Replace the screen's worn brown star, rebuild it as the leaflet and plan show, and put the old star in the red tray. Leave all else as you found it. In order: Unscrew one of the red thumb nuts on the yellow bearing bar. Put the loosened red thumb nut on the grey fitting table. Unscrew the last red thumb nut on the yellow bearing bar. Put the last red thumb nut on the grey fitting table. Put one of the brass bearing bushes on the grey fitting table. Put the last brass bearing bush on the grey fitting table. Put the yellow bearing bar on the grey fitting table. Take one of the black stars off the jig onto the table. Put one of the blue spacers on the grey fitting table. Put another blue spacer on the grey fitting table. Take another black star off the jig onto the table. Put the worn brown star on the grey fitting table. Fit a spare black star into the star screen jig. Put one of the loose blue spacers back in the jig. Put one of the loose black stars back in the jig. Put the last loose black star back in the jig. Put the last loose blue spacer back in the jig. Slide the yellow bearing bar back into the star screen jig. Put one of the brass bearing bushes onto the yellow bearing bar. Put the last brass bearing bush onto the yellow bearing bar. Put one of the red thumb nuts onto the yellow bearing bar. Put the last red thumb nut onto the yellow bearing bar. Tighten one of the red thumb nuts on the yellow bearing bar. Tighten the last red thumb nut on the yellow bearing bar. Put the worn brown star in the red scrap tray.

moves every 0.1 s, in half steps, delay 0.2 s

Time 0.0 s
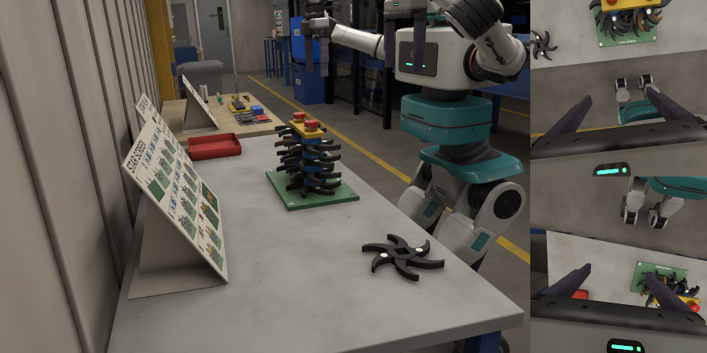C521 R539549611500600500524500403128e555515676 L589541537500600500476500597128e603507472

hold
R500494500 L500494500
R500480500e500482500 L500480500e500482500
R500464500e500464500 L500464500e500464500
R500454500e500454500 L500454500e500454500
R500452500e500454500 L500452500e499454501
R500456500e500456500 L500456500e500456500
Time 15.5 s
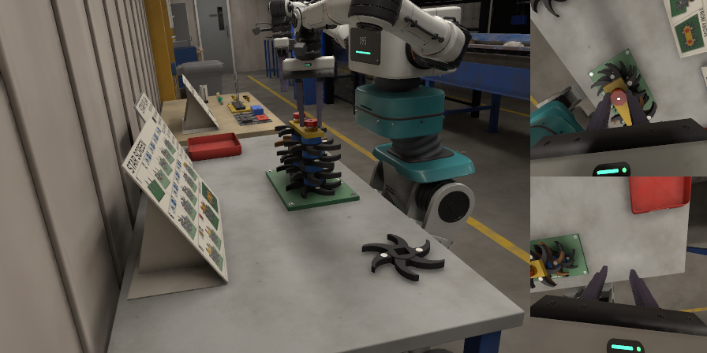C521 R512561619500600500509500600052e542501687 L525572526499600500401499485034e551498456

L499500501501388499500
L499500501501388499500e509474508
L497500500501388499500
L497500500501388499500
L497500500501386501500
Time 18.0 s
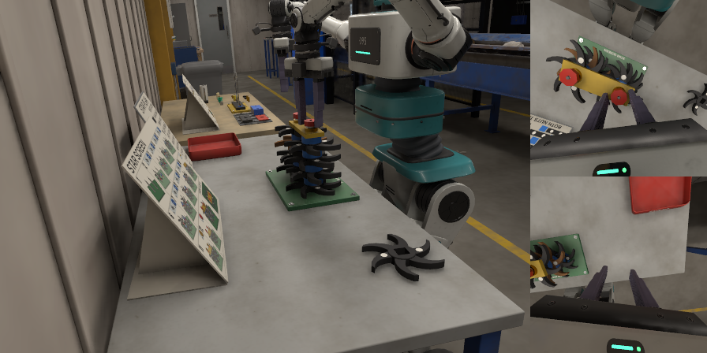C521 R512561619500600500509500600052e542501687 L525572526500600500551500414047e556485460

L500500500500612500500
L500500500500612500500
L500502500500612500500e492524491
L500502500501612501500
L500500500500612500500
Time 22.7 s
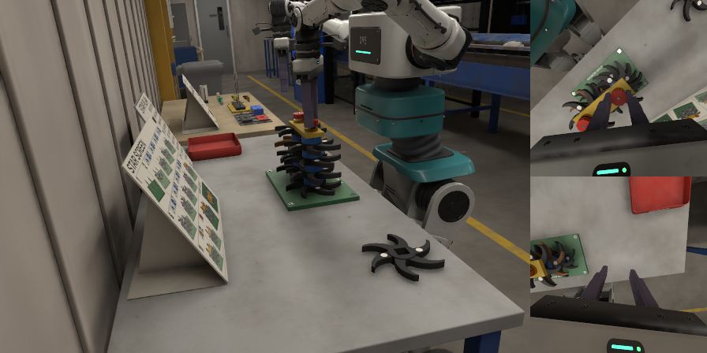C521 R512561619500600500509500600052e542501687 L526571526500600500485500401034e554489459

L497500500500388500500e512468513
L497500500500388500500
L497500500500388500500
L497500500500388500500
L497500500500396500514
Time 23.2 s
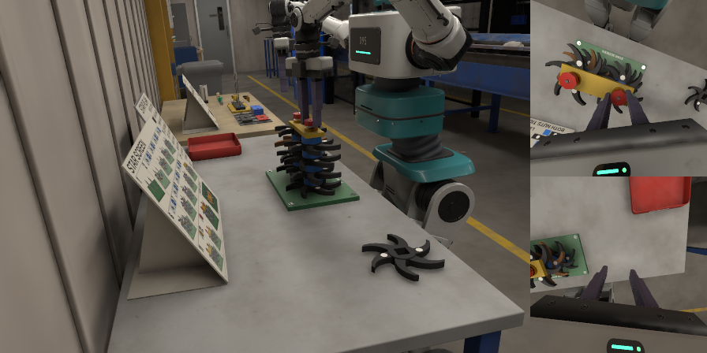C521 R512561619500600500509500600052e542501687 L526571526500600500579500438034e557481462

L497500500500434500513e512476513
hold
L499500499
L500500497500500500500
hold
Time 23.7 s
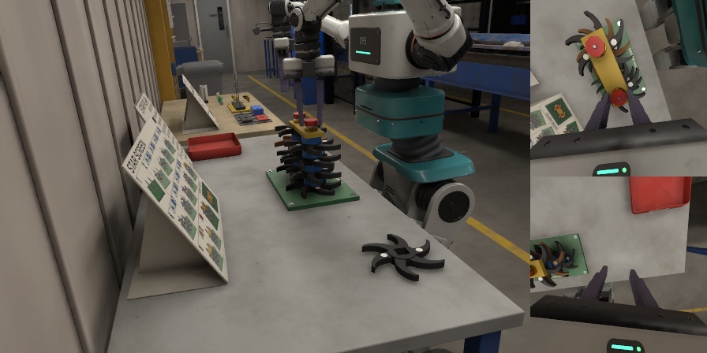C521 R512561619500600500509500600052e542501687 L525571526500600500600500494048e559476465

L500500500500508500500
L500500500500548500500
L500500500500590500500
L501500501500608500500
L500500500500612500500
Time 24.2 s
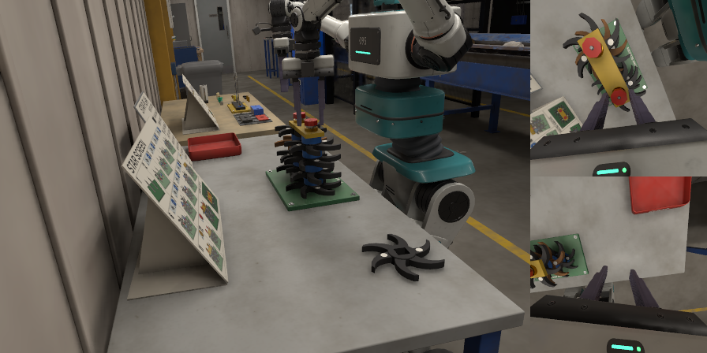C521 R512561619500600500509500600052e542501687 L525571526500600500596500471047e558480463

L500500500500612500500e488526487
L500500500500612500500
L500500500501612501500
L500502500501612501500
L500500500500612500500e491524492
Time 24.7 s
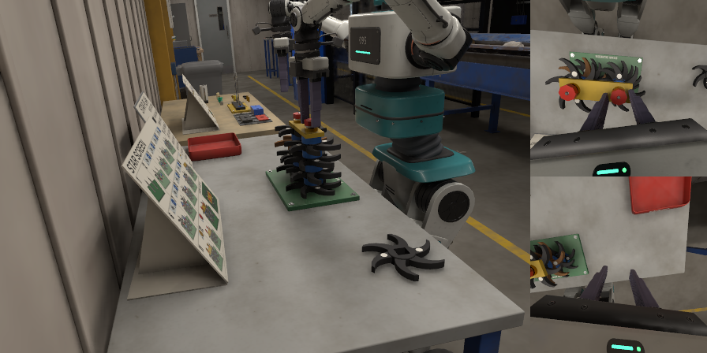C521 R512561619500600500509500600052e542501687 L525571526500600500511500401047e555488458

L500500500500612500500
L499500501500610500500
L500502500500610500500e491522495
L500500500500612500500
L500500500500612500500
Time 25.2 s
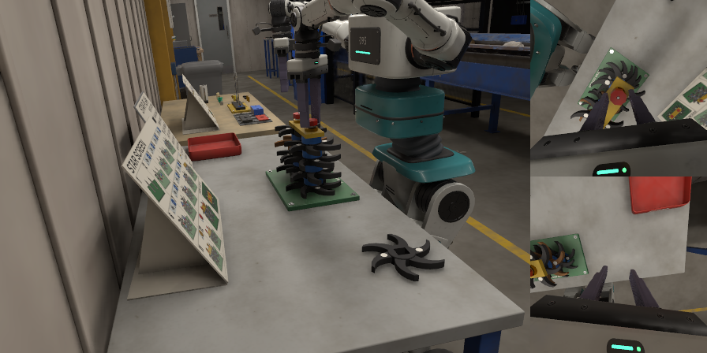C521 R512561619500600500509500600052e542501687 L525571526500600500426500433047e552495456

L500500500500612500500e493520496
L500500500500612500500
L500500500500612500500
L500502500500612500500
L500500500500612500500e496516499
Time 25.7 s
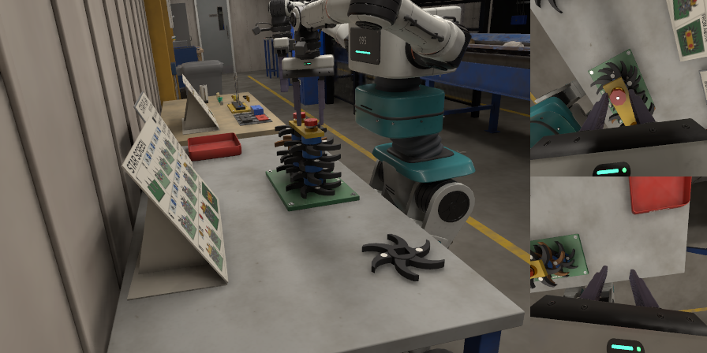C521 R512561619500600500509500600052e542501687 L525571526500600500405500532047e550501455

L501500499500612500500
L500500500500612500500
L500500500500612500500e494514500
L500500500500610500500
L500500500500610500500
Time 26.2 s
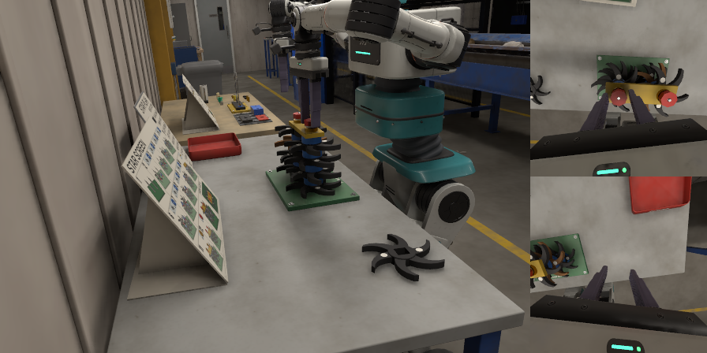C521 R512561619500600500509500600052e542501687 L525571526500600500482500598047e549506454

L500502500499612501500
L500502500499604501460e495510503
L500500500500566500460
L500500500500524500460
L500500500500502500461
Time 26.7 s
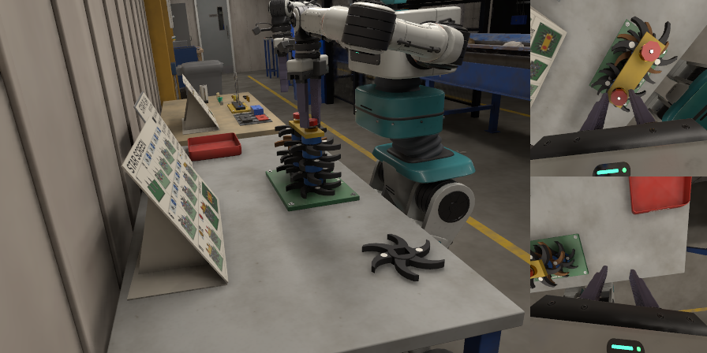C521 R512561619500600500509500600052e542501687 L525571526500600500572500570047e547510454

hold
hold
hold
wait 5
L499500499500454500500
L499500499500406500500
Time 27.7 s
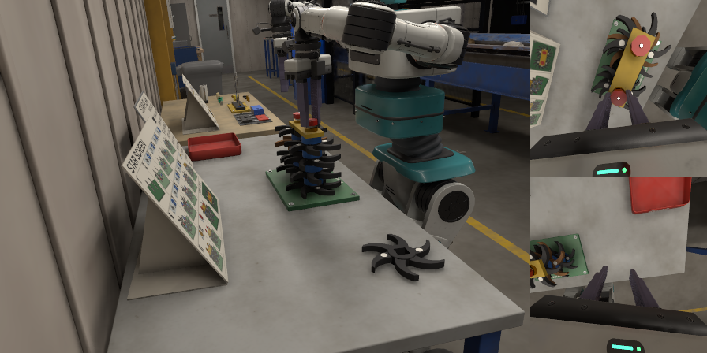C521 R512561619500600500509500600052e542501687 L525571526500600500574500567034e547510454

L499500499500390500500
L499500499500388500500e506478503
L500500500499386499500
L500500500499386499500
L500500500500388500500e506478503
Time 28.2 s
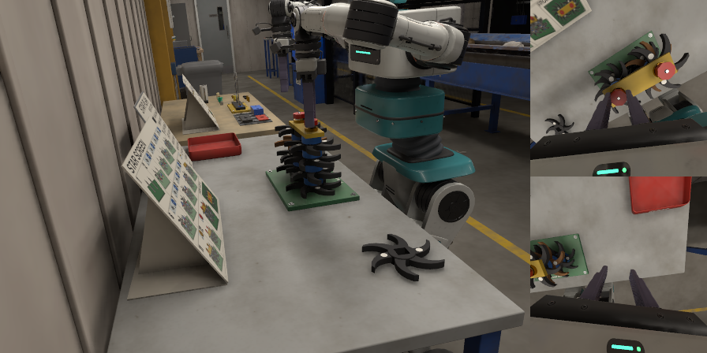C521 R512561619500600500509500600052e542501687 L525571526500600500498500600034e549506454

L500500500500388500500
L500500500500388500500
L499500501500388500500e506478505
L499500501501388499500
L499500501501388499500
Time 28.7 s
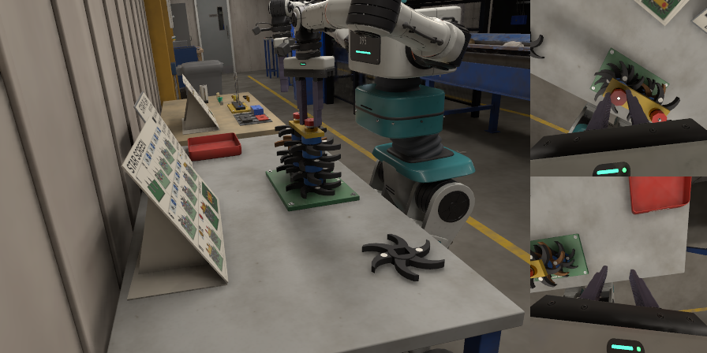C521 R512561619500600500509500600052e542501687 L525571526499600500412500547034e550501455

L499500501501388499500e507474507
L499500501501388499500
L499500501501388499500
L499500501501388499500
L497500500500388500500e509474508
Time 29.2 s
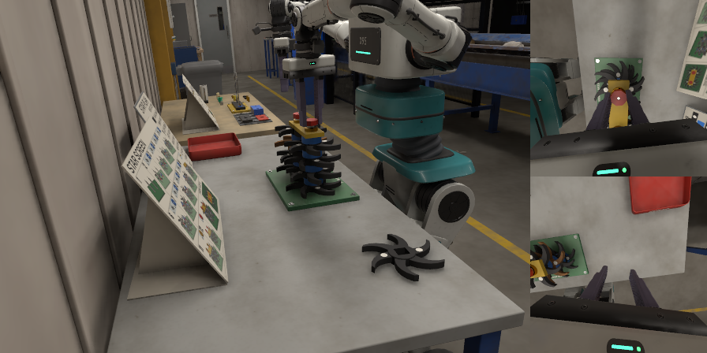C521 R512561619500600500509500600052e542501687 L525571526500600500422500437034e552495456

L496500502501388501500
L497500500501388501500
L497500500500388500500e512470511
L497500500500388500500
L497498500501388501500
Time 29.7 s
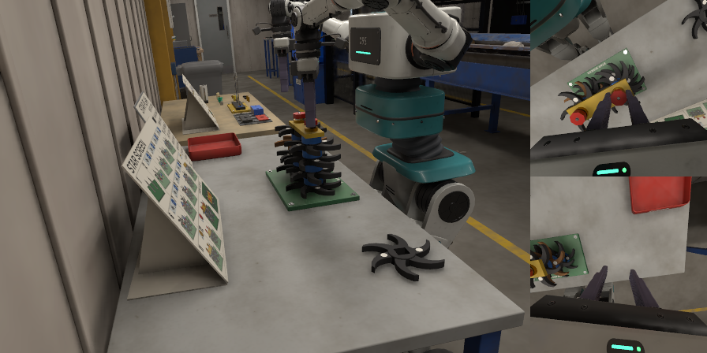C521 R512561619500600500509500600052e542501687 L526571526500600500505500400034e555487459

L497498500500388500500
L497498500500388500500e514466518
L497498500500386500500
L497498500500394500515
L499498499499436501513
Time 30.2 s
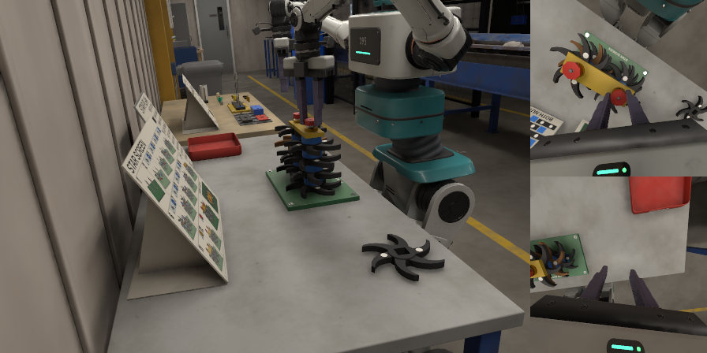C521 R512561619500600500509500600052e542501687 L525571526500600500594500466034e558479463

L499498499500478500500
hold
L500500500500508500500
L500502500499548501500
L500502500499590501500
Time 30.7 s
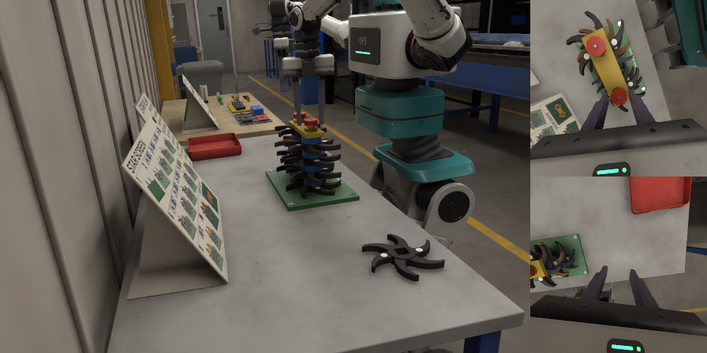C521 R512561619500600500509500600052e542501687 L525571526500600500600500492047e559477464

L500500500500608500500
L500500500500610500500e488528484
L500500500500612500500
L500500500500612500500
L499500499500612500500
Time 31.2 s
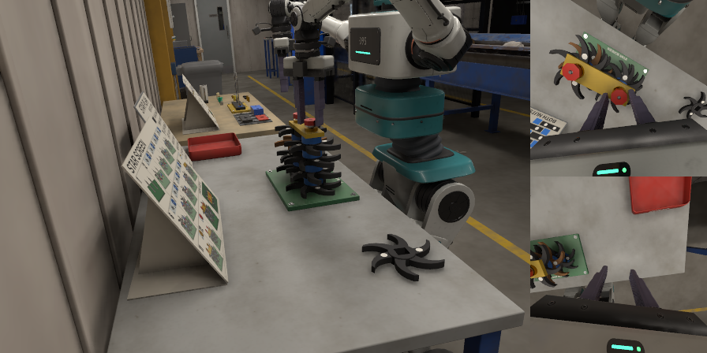C521 R512561619500600500509500600052e542501687 L525571526500600500560500420047e556485460

L500500500500612500500e491524492
L500500500500612500500
L500500500500612500500
L500502500500612500500e491522492
L500502500500612500500
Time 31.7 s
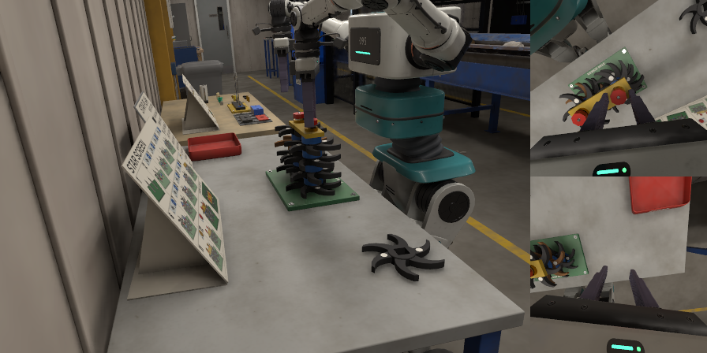C521 R512561619500600500509500600052e542501687 L525571526500600500459500409047e553493457

L500500500500610500500
L500500500500610500500
L500500500500612500500e494520495
L500500500500612500500
L500500500500612500500
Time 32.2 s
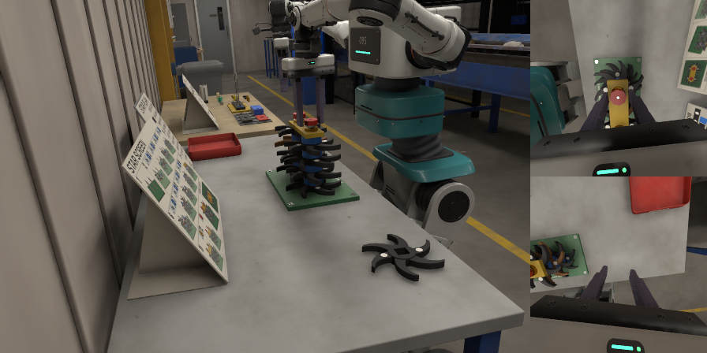C521 R512561619500600500509500600052e542501687 L525571526500600500400500501047e551499455

L500500500500612500500e494518497
L500500500500612500500
L500500500500612500500
L500500500500612500500e494516500
L500502500500612500500
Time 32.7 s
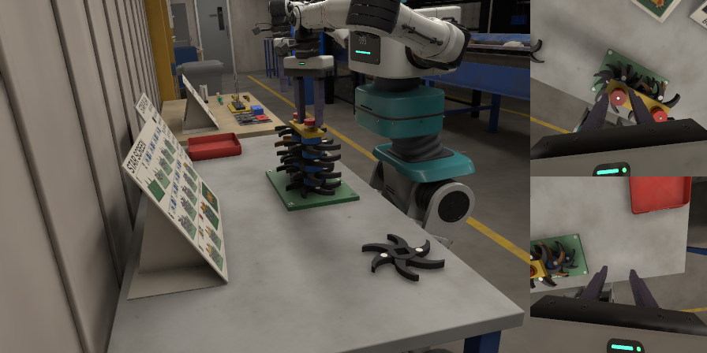C521 R512561619500600500509500600052e542501687 L525571526500600500443500582047e549505454

L500500500500612500500
L500500500500612500500
L500500500499612501500e495512503
L500500500499604501460
L500500500500564500460
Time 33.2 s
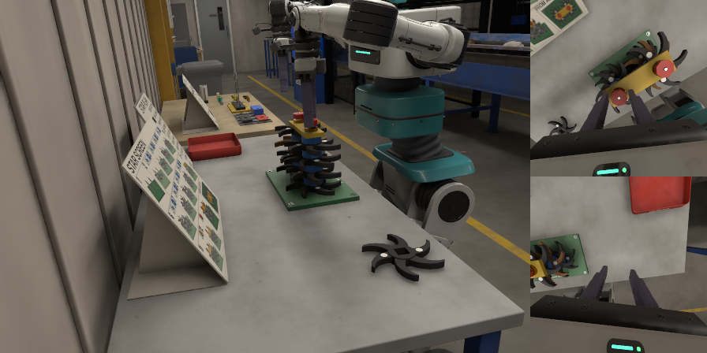C521 R512561619500600500509500600052e542501687 L525571526500600501543499590047e548510454

L500500500500522500460
L500500500500502500460
hold
hold
L500500497499500501500
hold
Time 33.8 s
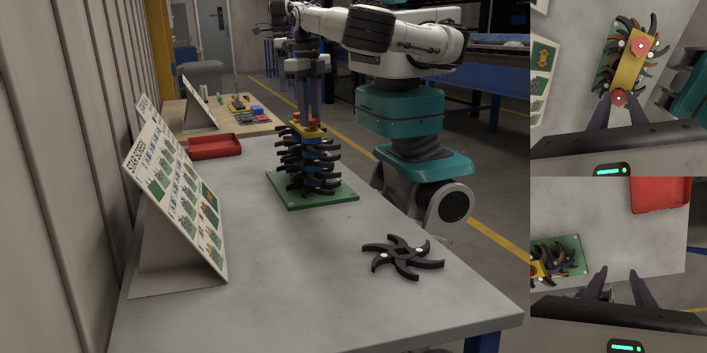C521 R512561619500600500509500600052e542501687 L525571526500600501575500567034e547511454

hold
L500500497499452499500
L500500497499406499500e503482503
L500500497499390501500
L501500499499388499500
L500500500499386499500e504476504
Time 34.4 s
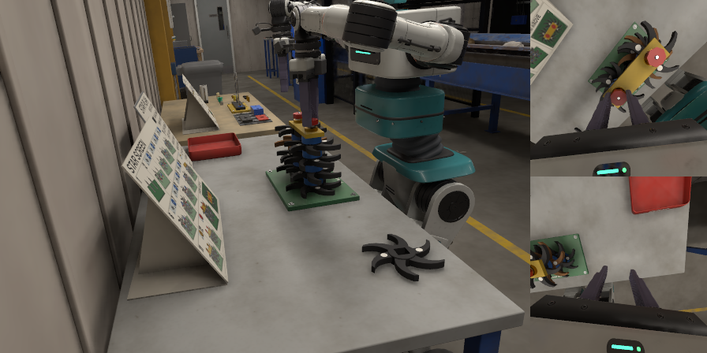C521 R512561619500600500509500600052e542501687 L525571526500600501529500596034e548508454

L500500500499386499500
L500500500499388499500
L500500500499388499500
L500500500500388500500e506476505
L500500500500388500500
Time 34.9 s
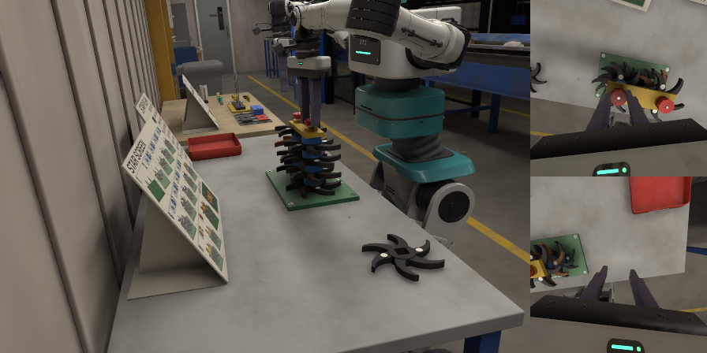C521 R512561619500600500509500600052e542501687 L525571526500600500431500572034e550504455

L499500501501388499500
L499500501501388499500e506478505
L499500501501388499500
L499500501501388499500
L499500501501388499500
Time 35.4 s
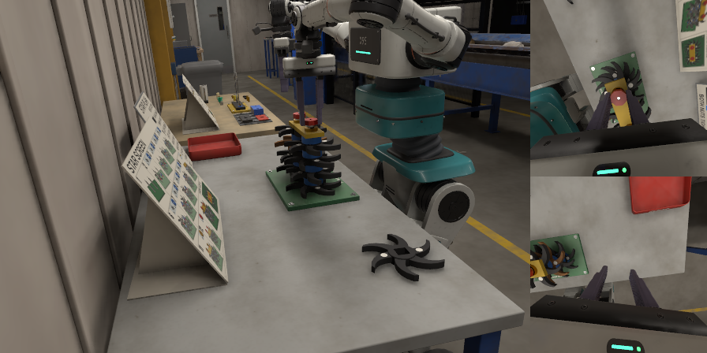C521 R512561619500600500509500600052e542501687 L525571526500600500406500465034e551497456

L497500503500388500500e509474505
L496500502500388500500
L496500502501388501500
L496500502501386501500e512472508
L496500502500386500500
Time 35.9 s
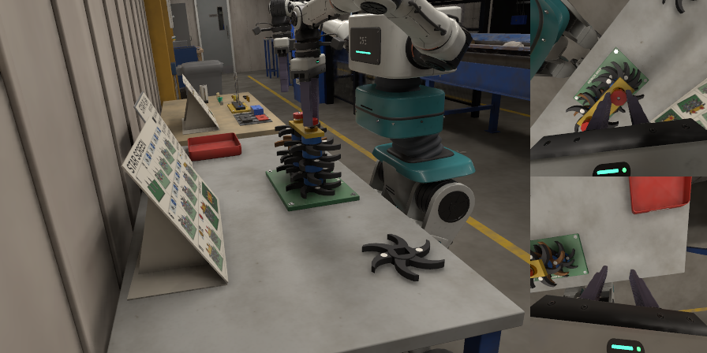C521 R512561619500600500509500600052e542501687 L526571526500600500485500401034e553491457

L497500500501388501500
L496500499501388501500e515470511
L496500499500388500500
L496500499500388500500
L496500499500388500500
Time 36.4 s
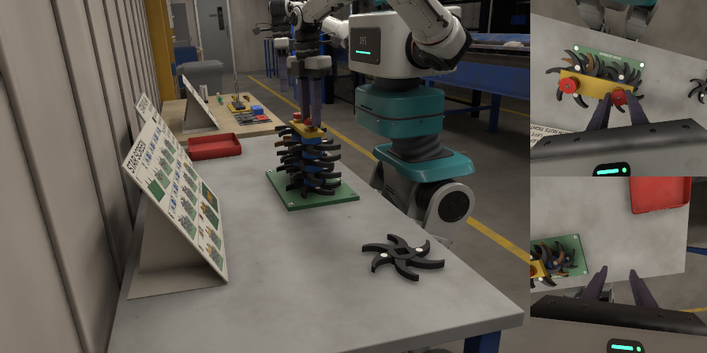C521 R512561619500600500509500600052e542501687 L526571526500600500579500438034e557483461

L496500499500396500514e517466520
L497500497500436500513
L499500499500476500500
hold
L499500499
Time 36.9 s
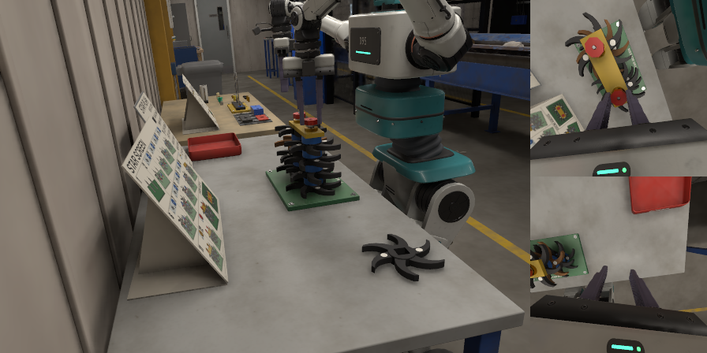C521 R512561619500600500509500600052e542501687 L525571526500600500600500495038e560477464

hold
L500500500500510500500
L500500500500548500500
L500500500500590500500
L500500500499608501500
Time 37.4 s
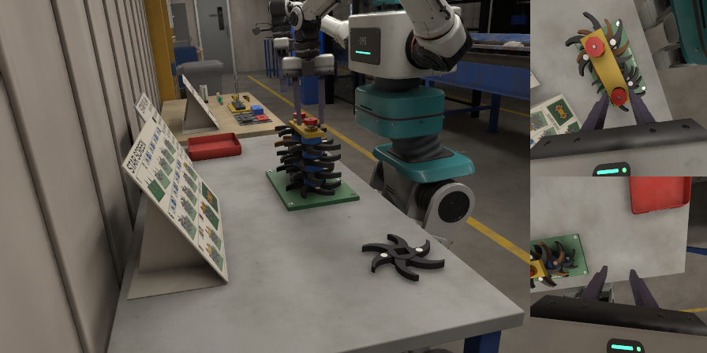C521 R512561619500600500509500600052e542501687 L525571526500600500598500480047e559478463

L500500500499610501500
L500500500500612500500
L500500500500612500500e491526486
L500500500500612500500
L500500500500612500500
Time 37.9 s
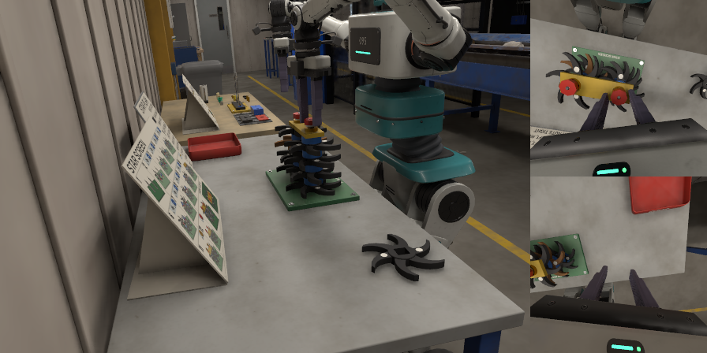C521 R512561619500600500509500600052e542501687 L525571526500600500522500402047e555487459

L500500500500612500500e491526489
L500502500500612500500
L500500500500612500500
L500500500500610500500e493522493
L500500500500610500500
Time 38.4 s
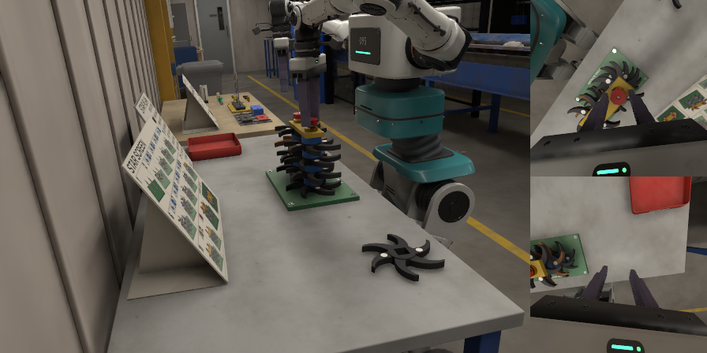C521 R512561619500600500509500600052e542501687 L525571526500600500433500426047e552494456

L500502500500612500500
L500500500500612500500e493522496
L500500500500612500500
L500500500500612500500e494518497
L500500500499612499500
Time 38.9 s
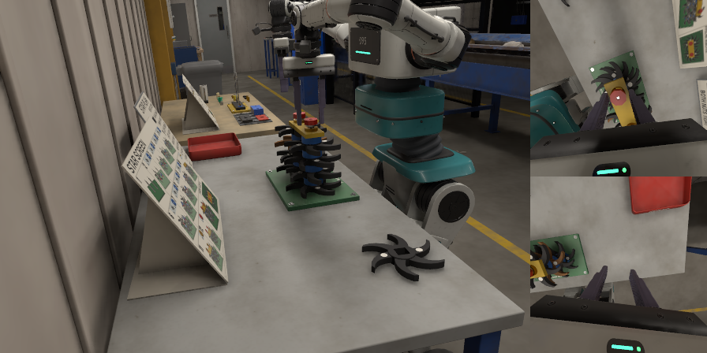C521 R512561619500600500509500600052e542501687 L525571526500600500405499532047e550500455

L500500500500612500500
L500502500500612500500e494520497
L500500500500612500500
L500500500500612500500
L500500500500612500500e496516499
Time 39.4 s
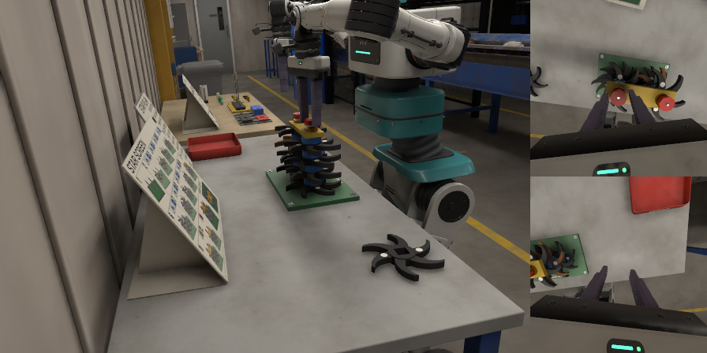C521 R512561619500600500509500600052e542501687 L525571526500600500471500596047e549506454

L500500500499612501500
L500500500499612501500
L500500500500604500460e496512502
L500500500500564500460
L500500500500522500460
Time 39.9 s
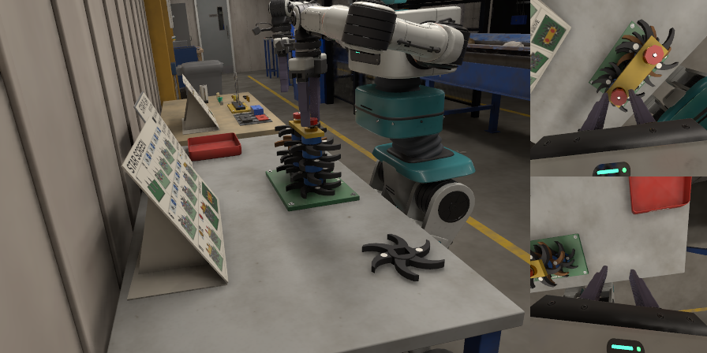C521 R512561619500600500509500600052e542501687 L525571526500600500568500574047e547511454

hold
hold
L499500499500500500465
hold
hold
L499500499500452500500
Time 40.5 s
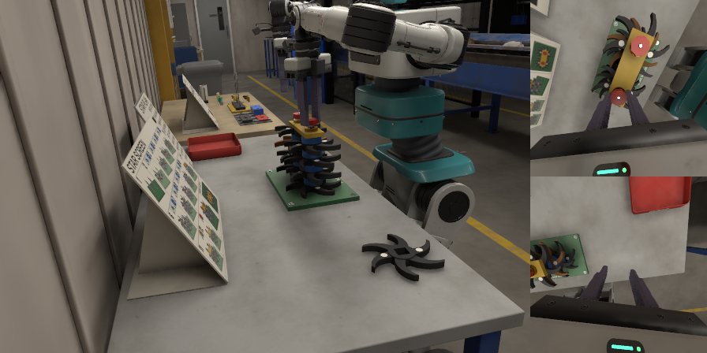C521 R512561619500600500509500600052e542501687 L525571526500600501575500566034e547511454

L499500499500406500500
L499500499500388500500
L499500499499386499500e504480501
L500500500499388499500
L500500500500388500500e506478503
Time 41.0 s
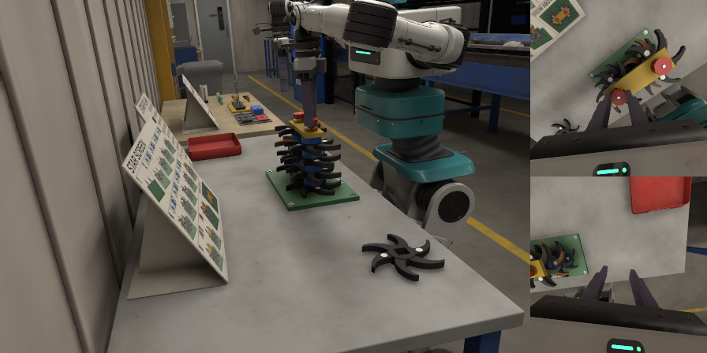C521 R512561619500600500509500600052e542501687 L525571526500600500497500600034e548508454

L500500500500388500500
L500500500500388500500
L500500500500388500500e506480503
L499500501500388500500
L499500501500388500500e507476504
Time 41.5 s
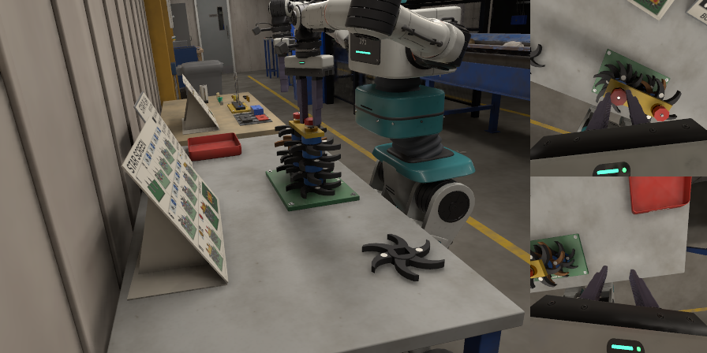C521 R512561619500600500509500600052e542501687 L525570526500600500417500556034e550502455

L499500501501388499500
L499500501500388500500
L499500501500388500500e509474505
L499500501501388499500
L499500501500388500500
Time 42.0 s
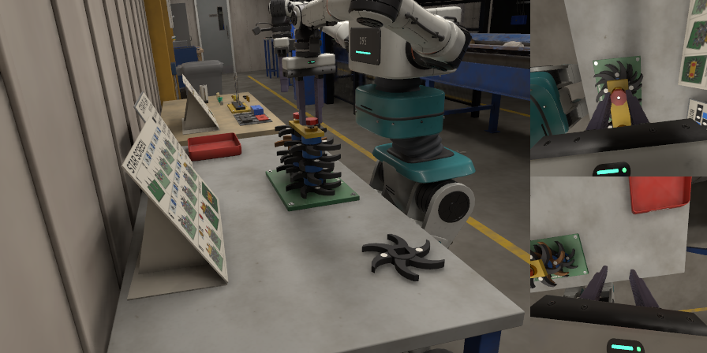C521 R512561619500600500509500600052e542501687 L525570526500600500416500446034e552496456

L497500500500388500500e509472508
L497500500501388501500
L497500500501388501500
L497500500500388500500
L497500500500388500500e511470512
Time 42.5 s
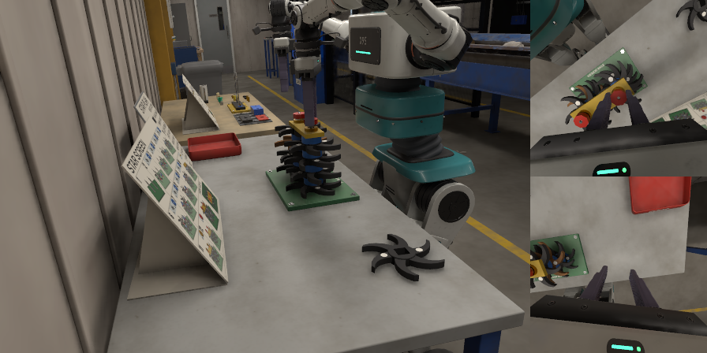C521 R512561619500600500509500600052e542501687 L526570526500600500495500400034e554489458

L497500500501388501500
L497500500500388500500
L497500500500388500500
L497500500500388500500e518464519
L497500500500396500514
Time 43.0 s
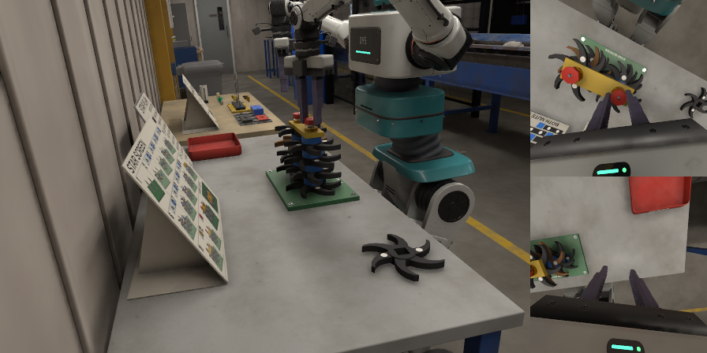C521 R512561619500600500509500600052e542501687 L525570526500600500585500447034e557482461

L497500500500434500513
L499500499500476500500
hold
hold
L500500500
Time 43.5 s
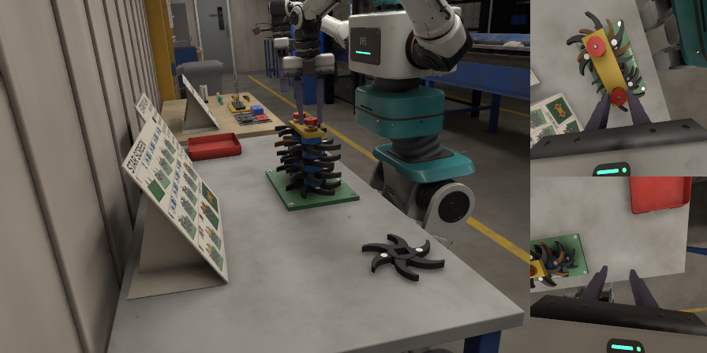C521 R512561619500600500509500600052e542501687 L525570526500600500600500495048e560477464

L500500500500508500500
L500500500500548500500
L500500500500592500500
L500500500500610500500
L500500500500612500500
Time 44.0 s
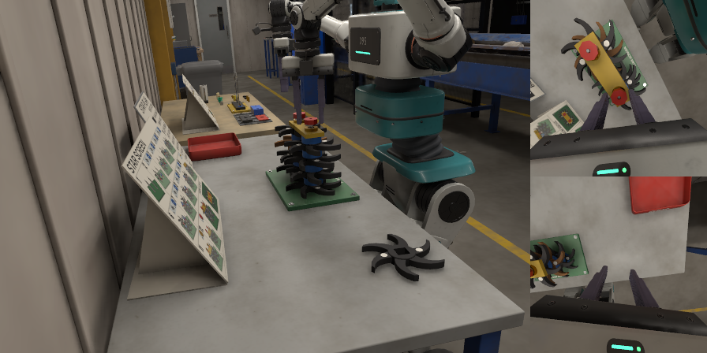C521 R512561619500600500509500600052e542501687 L525570526500600500592500460047e558480462

L500500500500614500500e488528487
L500500500500614500500
L500500500501612501500
L500502500501612501500e491526489
L500502500500614500500
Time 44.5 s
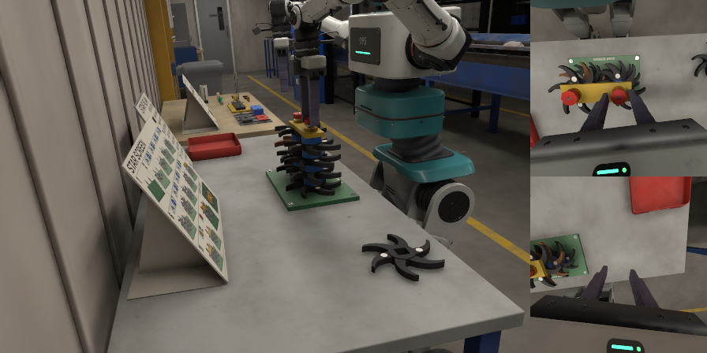C521 R512561619500600500509500600052e542501687 L525570526500600500509500400047e554489458

L500500500500614500500
L500500500500612500500
L501500499500612500500e494520495
L500500500500614500500
L500500500500614500500
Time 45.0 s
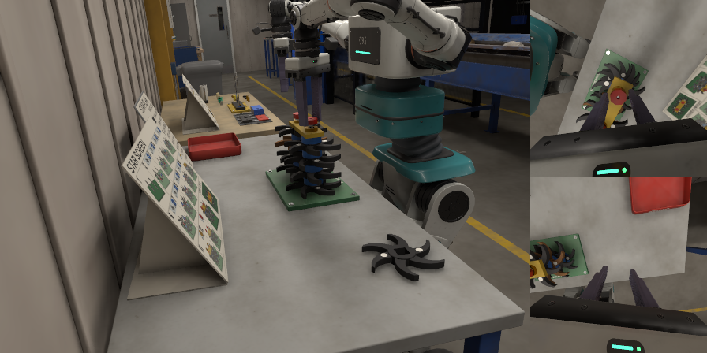C521 R512561619500600500509500600052e542501687 L525570526500600500417500444047e552496456

L500500500500614500500e493520496
L500500500500612500500
L500500500500612500500
L500502500500614500500e494520497
L500502500500614500500
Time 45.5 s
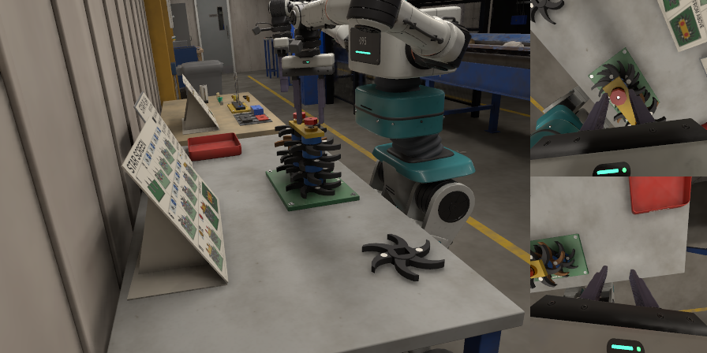C521 R512561619500600500509500600052e542501687 L525570526500600500411500546047e550502455

L500500500500614500500
L500500500500612500500e493520499
L500500500500604500460
L500500500500566500460
L500500500500524500460
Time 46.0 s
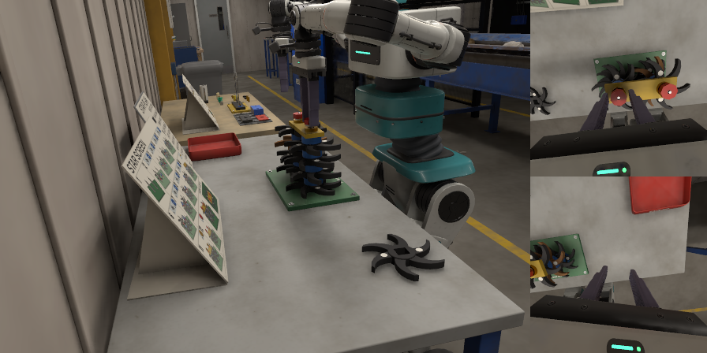C521 R512561619500600500509500600052e542501687 L525570526500600500495500600047e548507454

hold
hold
L500500500500500500490
L500500500500500500490
L500500500500500500490
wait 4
L500500500500450500500e504486501
L500500500500402500500
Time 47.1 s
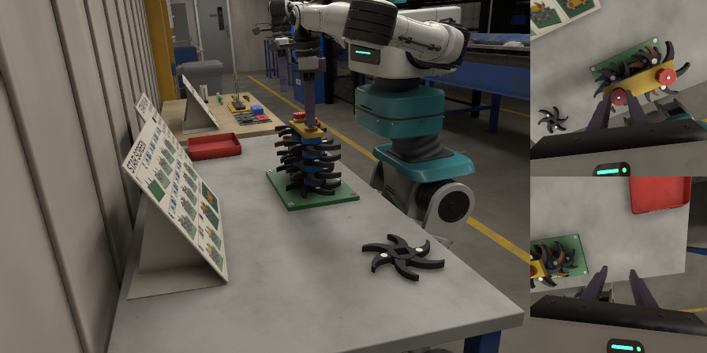C521 R512561619500600500509500600052e542501687 L525570526500600500506500600034e548508454

L500500500500384500500
L500500500500382500500e506478503
L500500500500382500500
L500500500500384500500
L499500501500384500500e506476505
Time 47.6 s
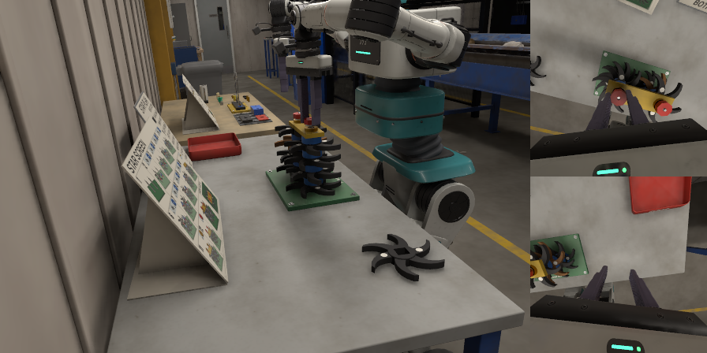C521 R512561619500600500509500600052e542501687 L525570526500600500424500565034e550503455

L499500501500382500500
L499500501500382500500
L499500501500382500500e507476507
L499500501500382500500
L497500503501384499500e509472508
